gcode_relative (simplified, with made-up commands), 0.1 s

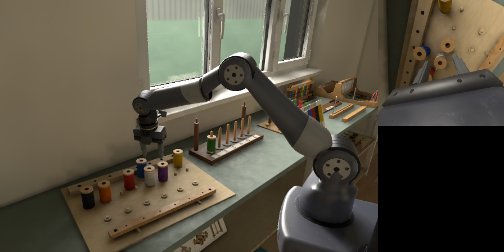R 668 -23 139, 2 -20 -98, -99 -14 0, 57. Base. Camera 160 793 649, 37 -85 -38, -91 -40 1

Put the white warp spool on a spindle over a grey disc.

G91 G1 X2.6 Y4.7 Z-7.8
